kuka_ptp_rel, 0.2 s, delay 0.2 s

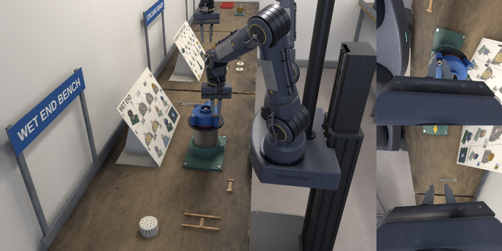R joints -16 5 -15 84 -19 92 82, 402 -307 402, 0 0 -100, 99 15 0, 25. L joints -36 19 3 119 -20 56 -30, 316 45 225, 0 0 -100, 99 15 0, 12. Torso joints 527. Base. Camera 181 1218 888, 18 -84 -52, -98 -19 -3

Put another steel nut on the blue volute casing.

L: PTP_REL {A1 3.99, A2 0.14, A3 4.68, A4 0.08, A5 -1.54, A6 0.45, A7 -23.45}
L: GRIP(9.1)
